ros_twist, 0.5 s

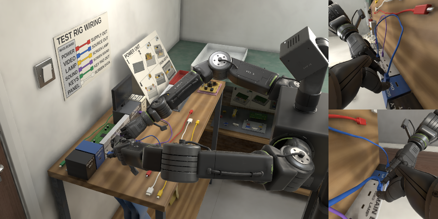R 677 35 79, 77 2 -64, 0 100 3, 7, tips 11 25 104, 13 52 105, 6 37 56, -8 35 50, -18 34 45. L 677 128 79, 76 -2 -65, -1 100 -3, 7, tips 12 -24 104, 13 -51 105, 6 -37 55, -9 -35 49, -18 -34 44. Base. Camera 163 929 851, 30 -80 -53, -93 -36 1

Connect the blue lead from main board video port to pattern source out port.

right_twist: {linear: {x: 0.021, y: 0.003, z: -0.050}, angular: {x: 0.00, y: 0.00, z: -0.02}}
right_gripper: {position: 0.000}
right_thumb: {thumb_x: 0.000, thumb_y: 0.000, thumb_z: 0.000}
right_index: {index_x: 0.000, index_y: 0.000, index_z: 0.000}
right_middle: {middle_x: 0.000, middle_y: 0.000, middle_z: 0.000}
right_ring: {ring_x: 0.000, ring_y: 0.000, ring_z: 0.000}
right_little: {little_x: 0.000, little_y: 0.000, little_z: 0.000}
left_twist: {linear: {x: 0.022, y: -0.003, z: -0.047}, angular: {x: 0.01, y: 0.03, z: -0.02}}
left_gripper: {position: 0.000}
left_thumb: {thumb_x: 0.000, thumb_y: 0.000, thumb_z: 0.000}
left_index: {index_x: 0.000, index_y: 0.000, index_z: 0.000}
left_middle: {middle_x: 0.000, middle_y: 0.000, middle_z: 0.000}
left_ring: {ring_x: 0.000, ring_y: 0.000, ring_z: 0.000}
left_little: {little_x: 0.000, little_y: 0.000, little_z: 0.000}
cmd_vel: {linear: {x: 0.000, y: 0.000}, angular: {z: 0.000}}
